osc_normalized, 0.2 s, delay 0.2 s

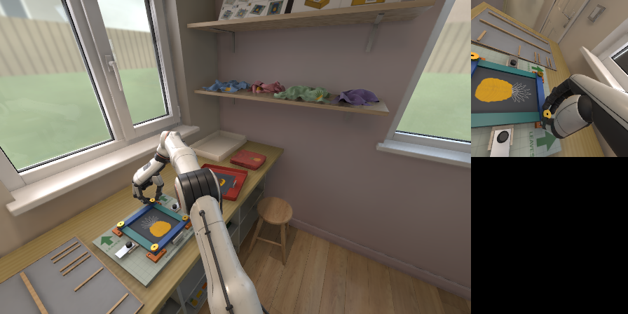R 744 -59 869, 0 0 -100, 24 97 0, 16, tips 21 48 176, 34 85 178, 9 86 177, -15 61 79, -31 60 72. Base. Camera 9 94 1452, 64 -59 -49, -68 -73 0

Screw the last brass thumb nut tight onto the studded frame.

[-0.003, 0.003, -0.002, 0.005, -0.004, -0.021, 0.97, 0.000, 0.000, 0.000, 0.000, 0.000, 0.000, 0.000, 0.000, 0.000, 0.000, 0.000, 0.000, 0.000, 0.000, 0.000, 0.000, 0.000, 0.000]
